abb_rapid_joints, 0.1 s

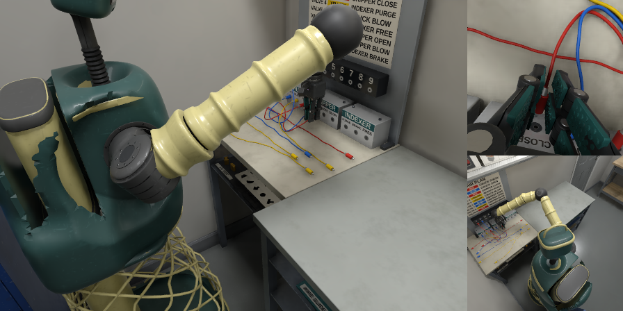R joints 120 13 52 92 -58 -63 60, 770 44 926, 0 -1 -100, -1 100 -1, 12. Torso joints 577. Base. Camera -24 -911 1585, 35 75 -56, 88 -47 -9
MoveAbsJ [120.0,13.4,51.7,91.7,-58.3,-63.2,59.9], vmax, fine, tool0;
g_MoveTo 11.9;
Set_torso [577.1];
Set_base [0.0,0.0,0.0];

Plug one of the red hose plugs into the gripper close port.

MoveAbsJ [119.7,13.2,51.4,91.6,-58.5,-62.5,60.0], vmax, fine, tool0;
g_MoveTo 0.4;
Set_base [0.1,0.0,0.0];
